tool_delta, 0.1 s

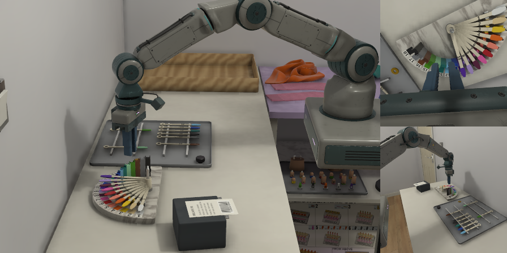R -156 687 1540, 0 100 0, -34 0 -94, 17. Base. Camera 806, 0 37 93, 100 0 0

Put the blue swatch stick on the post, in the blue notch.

R493439499500500546500 B500500500
